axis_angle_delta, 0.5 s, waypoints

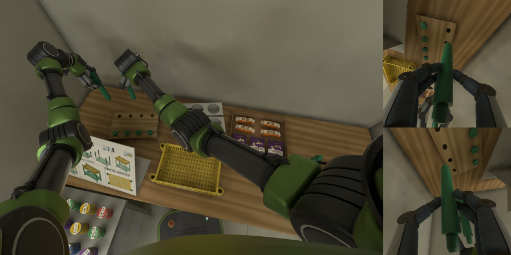R 752 211 310, 22 45 -87, -90 43 0, 17, tips 0 -17 143, 12 19 146, -12 16 146. L 768 353 310, -1 -35 -94, 100 -3 0, 17, tips 0 16 144, 12 -18 146, -12 -18 146. Base. Camera 103 -7 923, 50 -7 -86, -14 -99 0

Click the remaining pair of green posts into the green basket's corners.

right position: 0.0 0.0 4.5; rotation: 0.22 -0.97 -0.03 0.2; gripper: 0.2; thumb: 0.0 3.7 -2.3; index: 0.0 -3.5 -1.8; middle: 0.0 -3.3 -1.8
left position: 0.0 0.0 4.5; rotation: 0.96 -0.27 0.04 0.6; gripper: 0.3; thumb: 0.0 -2.9 -1.5; index: 0.0 2.2 -0.9; middle: 0.0 2.6 -1.1
base: 0.0 0.0 0.0
